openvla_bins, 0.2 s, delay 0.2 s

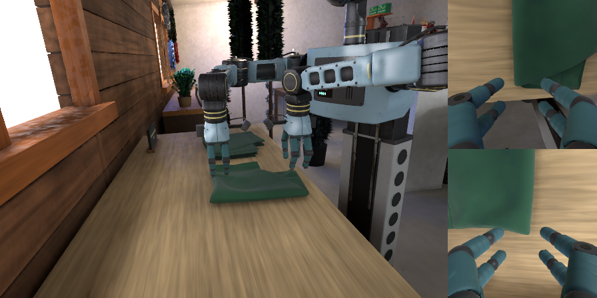R -14 45 789, 6 91 41, 8 41 -91, 47, tips 19 -32 131, 19 31 131, -19 32 131, -19 -32 131. L 202 28 796, 5 91 41, -8 -40 91, 48, tips 18 32 131, 19 -32 131, -19 -32 131, -19 31 131. Base. Camera 412, -6 -95 -31

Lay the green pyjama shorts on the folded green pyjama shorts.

129 143 132 128 128 128 109 128 128 128 128 128 128 128 128 128 128 128 128 129 143 133 128 128 128 110 128 128 128 128 128 128 128 128 128 128 128 128 128 128 128
